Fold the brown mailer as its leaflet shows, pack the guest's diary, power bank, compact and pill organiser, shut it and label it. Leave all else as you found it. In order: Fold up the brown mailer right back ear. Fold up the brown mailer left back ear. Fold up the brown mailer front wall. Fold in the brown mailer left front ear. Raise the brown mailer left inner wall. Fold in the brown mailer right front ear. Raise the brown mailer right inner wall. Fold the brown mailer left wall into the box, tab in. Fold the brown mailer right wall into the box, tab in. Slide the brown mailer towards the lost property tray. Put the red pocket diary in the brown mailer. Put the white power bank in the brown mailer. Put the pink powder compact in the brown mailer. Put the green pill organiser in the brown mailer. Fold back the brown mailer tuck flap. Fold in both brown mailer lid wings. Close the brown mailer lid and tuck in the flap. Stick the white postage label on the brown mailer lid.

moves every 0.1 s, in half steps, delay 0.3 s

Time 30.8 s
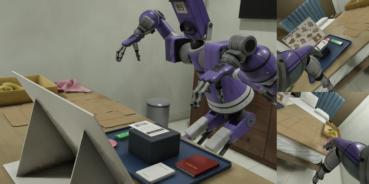C514 R491561649500600500409500458096t515488623i521606624m504606625r487607622e530506733 L563572485500600500591500542096t515512623i521394624m504394625r487393622e637567523

hold
Lm500502500
Li498500500m500519499r500511501
Li496500500m500544485r500542494
Li495500500m502554462r502563467
Lm502539457r503549448
Li498500500m502516471r502521457
Lr501502478
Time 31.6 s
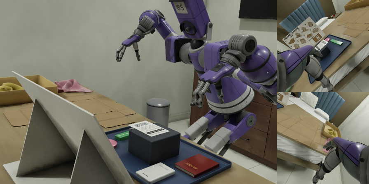C514 R491561649500600500409500458096t515488623i521606624m504606625r487607622e530506733 L563572485500600500591500542091t515512623i519395624m504418622r487412622e637567523

Lm500501494
Lm500500495r500499497
Rm500498500
Ri498500500m500481499r500489501
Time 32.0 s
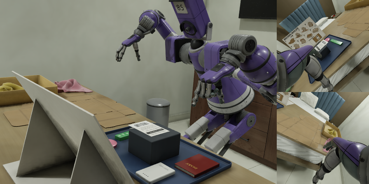C514 R491561649500600500409500458096t515488623i521606624m504606625r487607622e530506733 L563572485500600500591500542072t515512623i515395624m506457579r490460569e637567523

Ri496500500m500456485r500458494
Ri495500500m502446462r502437467
Rm502461457r503451448
Ri498500500m502484471r502480459
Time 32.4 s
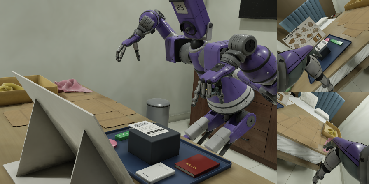C514 R491561649500600500409500458096t515488623i521606624m504600625r487604622e530506733 L563572485500600500591500542072t515512623i515394624m506457574r490459566e637567523

Rr501497481
Rm500499494r500499493
Rm500500495r500501495
R500498500
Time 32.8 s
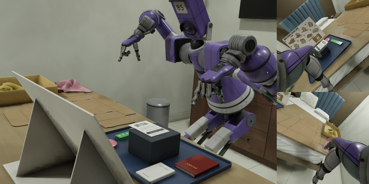C514 R491561649500600500409500458071t515488623i516604624m506544581r490540574e530506733 L563572485500600500591500542072t515512623i515394624m506457574r490459566e637567523

R500496500 L500502500
R500490500e506486499 Le502498504
R500486500e508476498 Le504494505
R500480500e508472498 Le504492505
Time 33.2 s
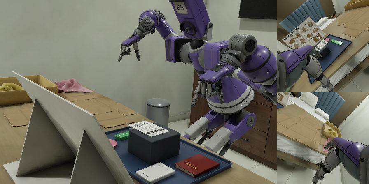C514 R491561649500600500409500458072t515488623i515606624m506544574r490540567e530506733 L563572485500600500591500542072t515512623i515394624m506457574r490459566e637567523

R500478500e506472499 Le504492505
R500474500e506468499 Le505490506
R500470500e506464499 Le506488508
R500466500e508460498 L500502500e506488508
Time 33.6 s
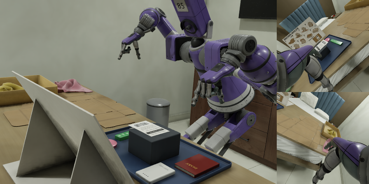C514 R491558649500600500409500458072t515488623i515606624m506544574r490541566e532502733 L563572485500600500591500542072t515512623i515394624m506457574r490459566e638566523

R500464500e508458498 Le507486510
R500460500e508456498 Le507484510
R500458500e508454498 Le505484511
R500456500e508452498 L500502500e505484511
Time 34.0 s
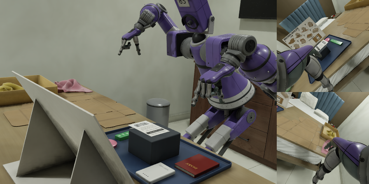C514 R491552649500600500409500458072t515488623i515606624m506544574r490541566e533495732 L563572485500600500591500542072t515512623i515394624m506457574r490459566e639564525

R500456500e508454498 Le505482511
R500452500e508454498 Le505482511
R500452500e508454498 Le505480511
R500452500e508454498 Le505480511
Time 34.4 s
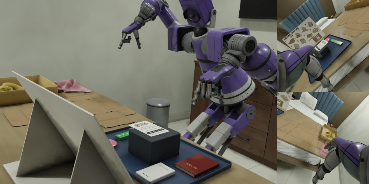C514 R491543649500600500409500458072t515488623i515606624m506544574r490541566e535485732 L563572485500600500591500542072t515512623i515394624m506457574r490459566e640560527

R500454500e508452498 Le505480511
R500456500e508452498 Le503480512
R500456500e508452498 Le503478512
R500460500e506454499 Le503478512
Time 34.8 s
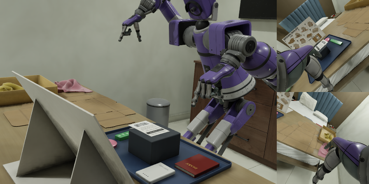C514 R491533649500600500409500458072t515488623i515606624m506544574r490541566e536476731 L563572485500600500591500542072t515512623i515394624m506457574r490459566e642556529

R500462500e505454497 Le503478512
R500460500499500503500e507452497 Le503476512
R500464500e505452497 Le501476513
R500468500500500500500e505450496 L500498500e501474513
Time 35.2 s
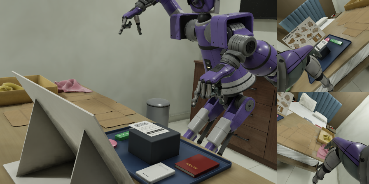C514 R491524649500600500409500458072t515488623i515606624m506544574r490541566e538466731 L563572485500600500591500542072t515512623i515394624m506457574r490459566e642552532

R500472500e502454495 Le501476511
R500478500e503466496 L500500500e502482508
R500482500e504476498 Le501488506
R500486500e504482498 Le500492504
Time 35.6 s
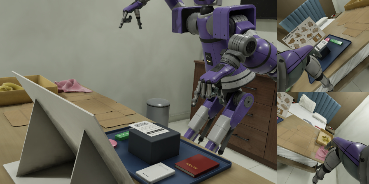C514 R491516649499600500409499458072t515488623i515606624m506544574r490541566e539456730 L563572485500600500591500542072t515512623i515394624m506457574r490459566e643547534

R500488500e502484499 L500496500
R500494500e501490497
hold
R500500500
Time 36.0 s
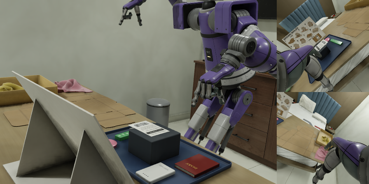C514 R491513649500600500409500458072t515488623i515606624m506544574r490541566e540450729 L563572485500600500591500542072t515512623i515394624m506457574r490459566e643544536

R500498500500500500500
hold
hold
B502499501
